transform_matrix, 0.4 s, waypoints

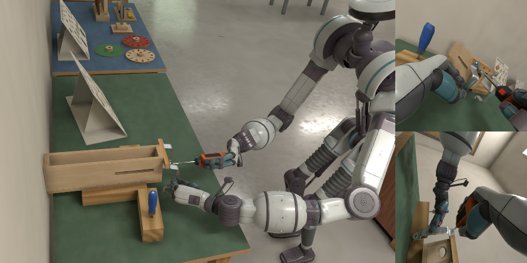R 755 208 958, 99 13 -11, -5 86 51, 36, tips 9 31 152, 31 84 154, 8 91 155. L 872 231 887, 18 -91 -37, -98 -12 -17, 2, tips 21 -42 152, 31 -64 154, 6 -65 153. Base. Camera 1146 1197 1888, -26 -76 -60, -97 23 13
right matrix: -0.157 -0.054 0.986 0.755 0.502 0.856 0.127 0.208 -0.851 0.514 -0.107 0.958; gripper: 0.036; thumb: 0.009 0.031 0.152; index: 0.031 0.084 0.154; middle: 0.008 0.091 0.155
left matrix: -0.108 -0.979 0.175 0.872 -0.395 -0.119 -0.911 0.231 0.912 -0.168 -0.373 0.887; gripper: 0.002; thumb: 0.021 -0.042 0.152; index: 0.031 -0.064 0.154; middle: 0.006 -0.065 0.153
base: 0.000 0.000 0.000

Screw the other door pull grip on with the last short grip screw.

right matrix: -0.157 -0.054 0.986 0.754 0.502 0.856 0.127 0.208 -0.851 0.515 -0.108 0.959; gripper: 0.021; thumb: 0.012 0.052 0.147; index: 0.030 0.073 0.151; middle: 0.008 0.084 0.153
left matrix: -0.011 -0.990 0.142 0.862 -0.314 -0.131 -0.940 0.223 0.949 -0.055 -0.309 0.893; gripper: 0.000; thumb: 0.024 -0.064 0.145; index: 0.029 -0.047 0.147; middle: 0.007 -0.058 0.150
